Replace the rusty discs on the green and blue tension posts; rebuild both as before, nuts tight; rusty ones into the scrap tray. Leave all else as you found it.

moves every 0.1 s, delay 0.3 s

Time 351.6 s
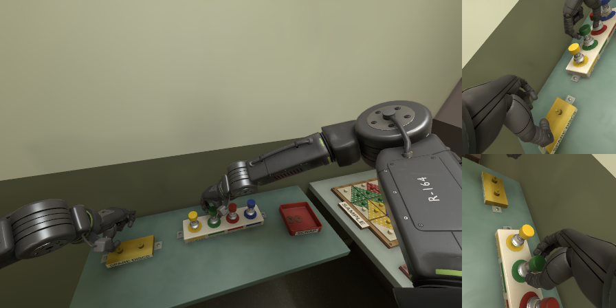C534 R486619345502600499413503549032t512517604i520562605m505561605r492534554l482533549e569537319 L432609318500600500486500401024t513486591i514435592m505463562r492466555l482468550e375558241

R502499499499440502500
R500499498499439502500t500505500i500495500m500496500
R499499497499446502500
R499499498499460502500t500505500i500494500m500496500
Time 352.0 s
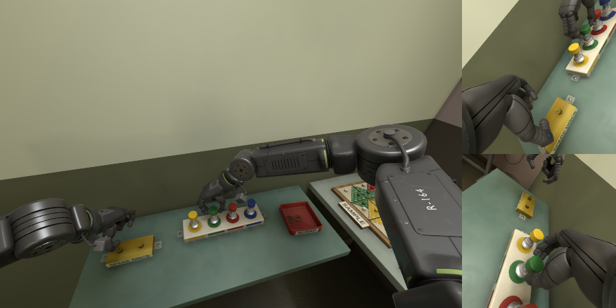C534 R486618346502600500400502501032t512517604i520562605m505561605r492533555l482532550e573550320 L432608318500600500486500401024t513486591i514435592m505463562r492466555l482468550e375558241

R500499498500476501500t500504500i500494500m500496500
Rt500499500i500499500m500496500
Rm500495500
Rt500505499i500496499m500499500
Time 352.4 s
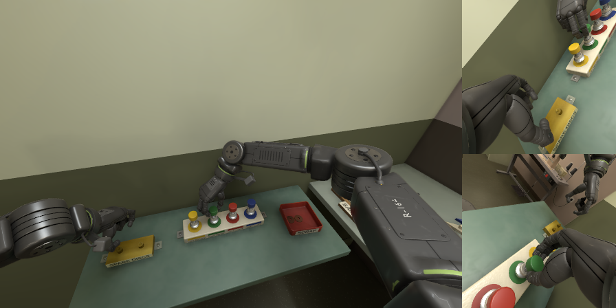C534 R486618345500600500418500443025t513520605i520557606m505558605r492533555l482532550e565560322 L432608318500600500486500401024t513486591i514435592m505463562r492466555l482468550e375558241

Rt501512498i499493499m500498499r500500499l500501499
Rt501514497i499492498m500497498r500500497l500500498
R501499499i499493498m500496498
R501499499500506500500m500495498r500500497l501500498
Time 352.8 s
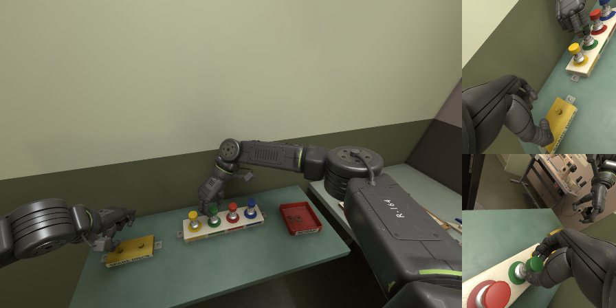C534 R486618345500600500424500435023t513519605i520556606m505555606r492533555l482532550e563561323 L432608318500600500486500401024t513486591i514435592m505463562r492466555l482468550e375558241

R501499499500516500500i499493498l501501498e512495498
R501499499500531500500r500500498
R501499500501548500500r500500498l500500498e531481493 Le500500501
R501500500501558500500t501513497i499492498r500500498l500500498
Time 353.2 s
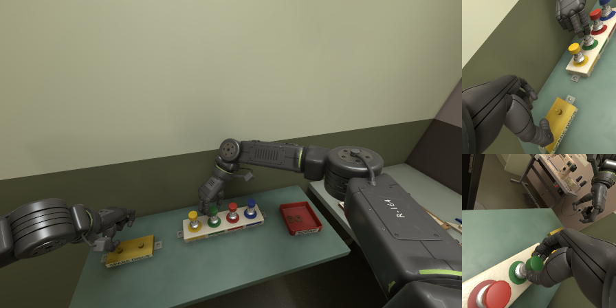C534 R486618345500600500423500436021t513521605i520555606m505555605r492533552l482533548e563561323 L432608318500600500486500401024t513486591i514435592m505463562r492466555l482468550e375558241

R501499499500559501500t502515496i498491498m499494498r500500498
R501499499500556502500t502516495i498490497r500501498l500501498
R501500498500553502500m500493498e502469496
R501500497500552502500e502489498
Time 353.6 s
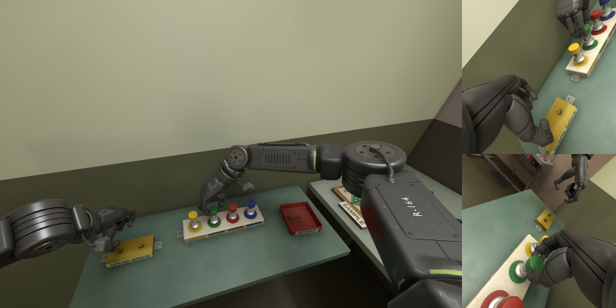C534 R486618346502600501403502477021t513522605i521555606m506555605r492533550l483533545e571556321 L432609318500600500486500401024t513486591i514435592m505463562r492466555l482468550e375558241

R500499498500553502500t501515496i498489497r499501499l500501499
R500499499500559501500
R500499499501565501500e478511508
R500499499501570501500e462505511
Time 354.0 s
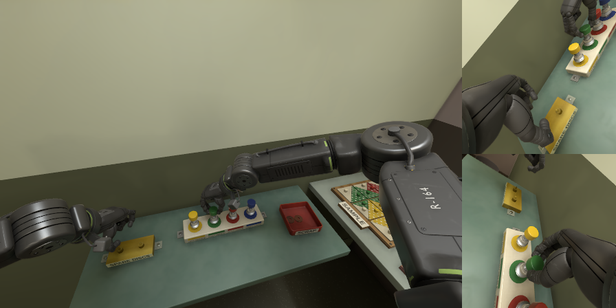C534 R486618346502600500407502537020t512522604i521555606m505555605r492534548l482534543e574546319 L432609318500600500486500401024t513486591i514435592m505463562r492466555l482468550e375558242

R499499499502572501500e444488510
R500499499501573500500e430472506
R500499499501573499500t505515496m499492497r500501499e419461498
R501499499501573498500e415458489
